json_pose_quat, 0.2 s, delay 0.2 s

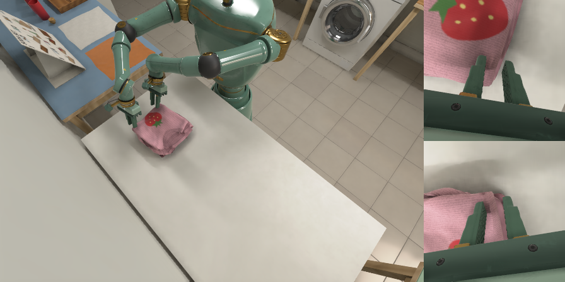R 662 -167 79, 34 9 -94, 1 -100 -10, 24. L 513 -152 79, 47 6 -88, 1 -100 -7, 24. Base. Camera 829 454 948, -33 -26 -91, -58 81 -2
{"right": {"position": [0.662, -0.167, 0.079], "rotation": [0.048, -0.984, 0.003, -0.173], "gripper": 0.024}, "left": {"position": [0.513, -0.152, 0.079], "rotation": [0.034, -0.969, 0.003, -0.243], "gripper": 0.024}, "base": [0.000, 0.000, 0.000]}

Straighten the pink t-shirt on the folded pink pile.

{"right": {"position": [0.662, -0.159, 0.108], "rotation": [0.047, -0.984, 0.002, -0.174]}, "left": {"position": [0.513, -0.145, 0.109], "rotation": [0.033, -0.969, 0.003, -0.244]}}
